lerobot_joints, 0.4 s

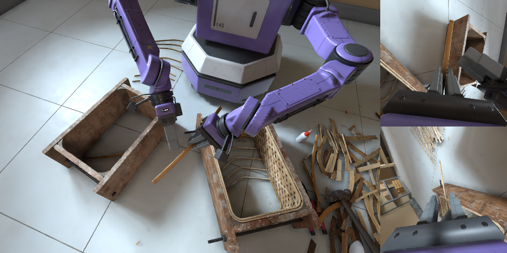R joints 118 26 51 87 94 25 108, 673 -47 293, 58 46 -67, -55 -39 -74, 30. L joints 93 25 85 69 98 65 10, 640 8 274, 17 -60 -78, -20 -80 57, 13. Torso joints 22. Camera 885 71 792, -49 -16 -86, -34 94 2
{"right_j1.pos": 117.6, "right_j2.pos": 26.5, "right_j3.pos": 51.1, "right_j4.pos": 87.4, "right_j5.pos": 94.1, "right_j6.pos": 24.8, "right_j7.pos": 108.1, "right_grip.pos": 32, "left_j1.pos": 93.0, "left_j2.pos": 25.2, "left_j3.pos": 85.2, "left_j4.pos": 69.4, "left_j5.pos": 98.5, "left_j6.pos": 65.0, "left_j7.pos": 10.4, "left_grip.pos": 13, "t1.pos": 22.4}

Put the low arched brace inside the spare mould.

{"right_j1.pos": 116.5, "right_j2.pos": 25.6, "right_j3.pos": 51.4, "right_j4.pos": 86.0, "right_j5.pos": 94.3, "right_j6.pos": 24.6, "right_j7.pos": 107.6, "right_grip.pos": 32, "left_j1.pos": 92.9, "left_j2.pos": 25.2, "left_j3.pos": 85.3, "left_j4.pos": 69.2, "left_j5.pos": 98.7, "left_j6.pos": 65.2, "left_j7.pos": 9.9, "left_grip.pos": 0, "t1.pos": 22.4}
